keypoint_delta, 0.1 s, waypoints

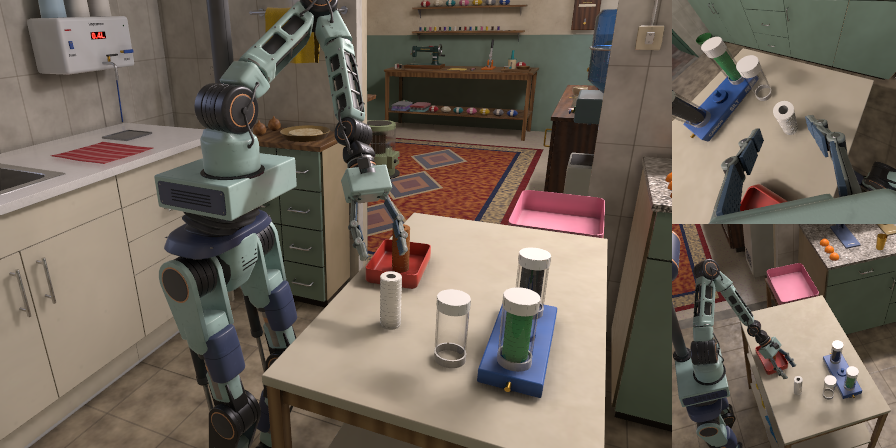R 88 475 1039, 19 74 -65, -96 0 -28, 76. Base. Camera 627, -1 37 93, 100 2 0

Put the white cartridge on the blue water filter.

R506533470497501501506500501 B499500500
